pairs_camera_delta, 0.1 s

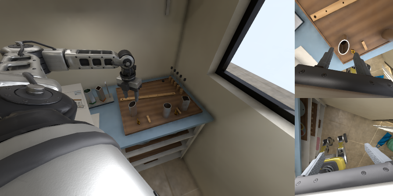R 293 145 42, 0 72 69, 73 47 -49, 110. L -86 -2 565, 0 73 69, 91 29 -31, 55. Base. Head 43 44. Camera 540, 0 -72 -69

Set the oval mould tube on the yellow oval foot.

R: position x=+0 y=+0 z=+0 | L: position x=+0 y=+5 z=+5 | base forward=+0 left=+0 turn_left=+0.0
